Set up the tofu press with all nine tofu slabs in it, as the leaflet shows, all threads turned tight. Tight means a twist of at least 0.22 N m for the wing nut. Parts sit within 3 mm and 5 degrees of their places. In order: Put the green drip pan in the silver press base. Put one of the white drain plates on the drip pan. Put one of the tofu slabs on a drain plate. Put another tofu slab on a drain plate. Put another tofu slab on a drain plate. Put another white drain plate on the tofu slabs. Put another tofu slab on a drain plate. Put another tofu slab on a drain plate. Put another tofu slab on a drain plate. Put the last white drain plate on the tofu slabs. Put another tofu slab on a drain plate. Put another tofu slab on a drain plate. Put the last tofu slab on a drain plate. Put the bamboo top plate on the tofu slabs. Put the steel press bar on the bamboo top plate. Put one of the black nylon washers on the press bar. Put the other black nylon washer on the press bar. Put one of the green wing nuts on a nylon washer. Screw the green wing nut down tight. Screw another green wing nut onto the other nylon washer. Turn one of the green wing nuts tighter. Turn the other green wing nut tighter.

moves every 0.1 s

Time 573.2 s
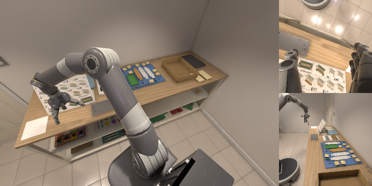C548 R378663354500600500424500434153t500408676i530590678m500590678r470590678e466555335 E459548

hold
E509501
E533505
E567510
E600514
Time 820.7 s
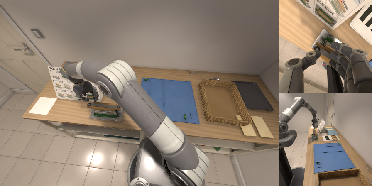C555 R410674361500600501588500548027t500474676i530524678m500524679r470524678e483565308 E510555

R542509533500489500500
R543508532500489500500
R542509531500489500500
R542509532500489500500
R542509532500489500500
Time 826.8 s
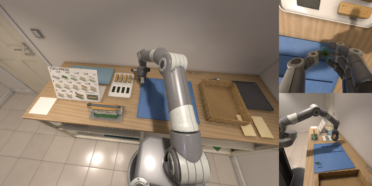C555 R505698424500600501497499600014t500481676i530514677m500518679r470516677e536580343 E510555

R472484455499493500500t500504499i500499500m500494498
R472485456499493500500t500505499
R472485456499493500500
R472485456499493500500
R472485456499494500500t500503499m500495499e494476481
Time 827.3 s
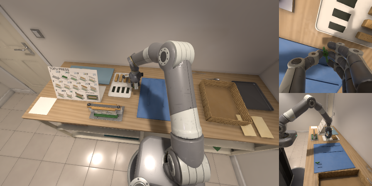C555 R489690399500600501483499599013t500481676i530514677m500518678r470516677e531561331 E510555

R472485456499494500500t500502499i500501500m500496499
R473485457499493500500t500501499
R472485456499493500500r500500501
R472485456499493500500t500501500i500501501m500496499
R472485456499493500500t500502499i500501500m500495498
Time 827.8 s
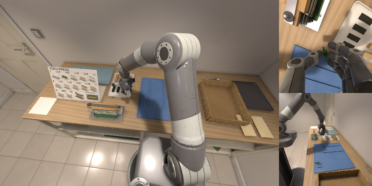C555 R474681375499600501471499596014t500480676i530515677m500518679r470516678e527549320 E510555

R472485456499494500500t500503499r500499499
R472485456499493500500m500496499
R474486460500494500500
R480489469500495499500i500499500m500496499
R487493479499497500500t500504499m500495498
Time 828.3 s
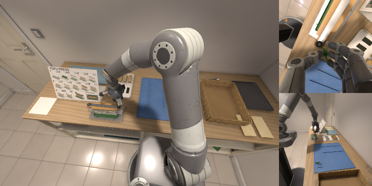C555 R460674354500600501460499592014t500480676i530515677m500517679r470516677e522541308 E510555

R494497490
hold
hold
hold
R503507495t500503499
